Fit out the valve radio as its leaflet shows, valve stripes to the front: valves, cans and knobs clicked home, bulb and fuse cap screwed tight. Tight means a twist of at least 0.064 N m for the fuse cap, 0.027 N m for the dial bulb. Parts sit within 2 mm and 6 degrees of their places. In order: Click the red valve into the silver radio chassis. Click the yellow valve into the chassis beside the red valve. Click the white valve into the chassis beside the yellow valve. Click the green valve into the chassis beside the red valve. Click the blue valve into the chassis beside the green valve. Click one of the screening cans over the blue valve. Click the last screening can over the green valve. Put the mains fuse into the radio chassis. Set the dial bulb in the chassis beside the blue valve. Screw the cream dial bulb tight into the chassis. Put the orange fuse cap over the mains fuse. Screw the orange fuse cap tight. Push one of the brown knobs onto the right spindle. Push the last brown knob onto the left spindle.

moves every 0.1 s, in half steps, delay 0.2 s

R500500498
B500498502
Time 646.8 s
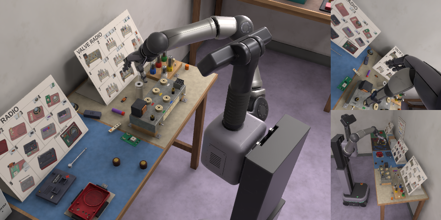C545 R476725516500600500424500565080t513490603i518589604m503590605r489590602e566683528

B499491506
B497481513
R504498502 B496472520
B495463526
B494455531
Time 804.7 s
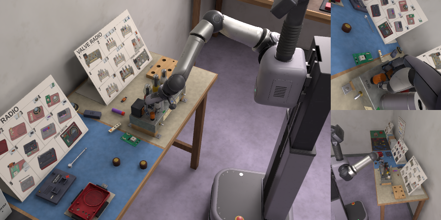C545 R490794535500600500401500514007t508525605i517551606m506537558r492535553e551713586

hold
Rt502498499i499503500
Rt501496499i499505500
Rt499496500i500505500
Rt494498500i505502500
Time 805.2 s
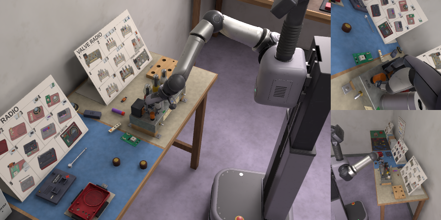C545 R490794535500600500401500514011t513522604i512554606m506537558r492535553e551713586

Rt489502500i511498500
Rt487506500i513494500
Rt491507500i508493500
Rt499509500i501492499
Rt507511499i495489497
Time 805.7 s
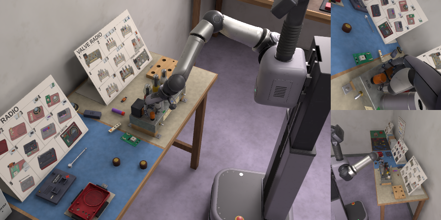C545 R490794535500600500401500514009t501523605i525553606m506537558r492535553e551713586

Rt510512498i493487496
Rt511507499i495491497
hold
Ri495491496
Rt510509498
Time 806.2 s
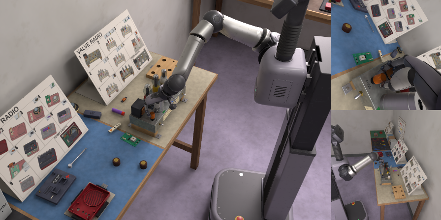C545 R490794535500600500401500514002t503528605i523548606m506537558r492535553e551713586

Rt510510497i494491496
Rt510511496
Rt510512496i496489496
hold
Rt508514496
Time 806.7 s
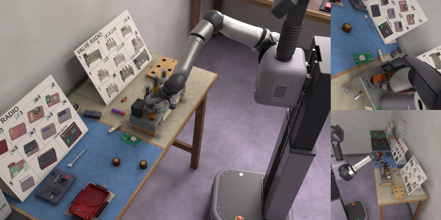C545 R490794535500600500401500514007t509525605i516551606m506537558r492535553e551713586

Rt503499499i498502499
Rt502496499i498505499
hold
Rt496497500i502503500
Rt490500500i508500500
